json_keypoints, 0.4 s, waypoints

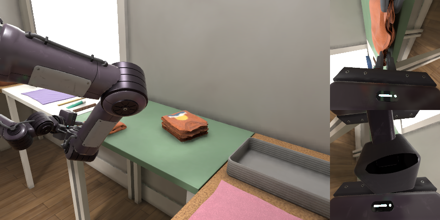R 507 38 30, 75 55 -37, 44 0 90, 6. L 508 146 30, 88 22 -43, -44 1 -90, 7. Base. Camera 13 -698 482, 72 58 -38, 63 -78 2
{"right": {"points": [416.8, -28.3, 74.1, 501.1, 37.7, 18.4, 512.7, 37.6, 42.0]}, "left": {"points": [403.3, 119.3, 81.1, 502.5, 145.8, 17.6, 514.4, 145.6, 41.9]}, "base": [0.0, 0.0, 0.000]}

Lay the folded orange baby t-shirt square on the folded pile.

{"right": {"points": [417.1, -27.6, 182.0, 501.2, 38.5, 125.9, 513.2, 38.4, 150.3]}, "left": {"points": [403.1, 119.2, 188.4, 502.7, 145.6, 125.5, 514.3, 145.4, 149.3]}, "base": [-0.2, -0.1, 0.000]}
